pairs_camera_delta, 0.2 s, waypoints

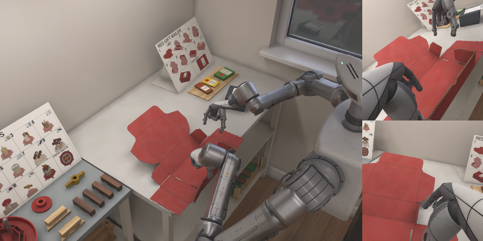R 144 25 1720, -24 92 33, -69 -39 60, 52, tips 11 5 134, 16 98 135, 7 47 80, -11 43 72. L 95 201 1558, 13 71 69, 50 55 -67, 39, tips 12 -11 132, 17 -85 128, 7 -47 81, -11 -43 71. Base. Camera 1257, 1 -77 -64

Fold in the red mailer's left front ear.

R: position x=+16 y=+23 z=-22 rotation rx=+4.7 ry=-9.0 rz=-13.3 grip=+2 thumb thumb_x=+0 thumb_y=-1 thumb_z=+0 index index_x=+0 index_y=+1 index_z=+0 middle middle_x=+0 middle_y=+0 middle_z=+0 ring ring_x=+0 ring_y=+0 ring_z=+0 | L: position x=-8 y=+18 z=-22 rotation rx=+7.7 ry=+1.2 rz=+10.4 grip=-11 thumb thumb_x=+2 thumb_y=-9 thumb_z=-9 index index_x=+0 index_y=+5 index_z=-4 middle middle_x=+0 middle_y=+0 middle_z=+0 ring ring_x=+0 ring_y=+0 ring_z=+0 | base forward=+0 left=+0 turn_left=+0.0
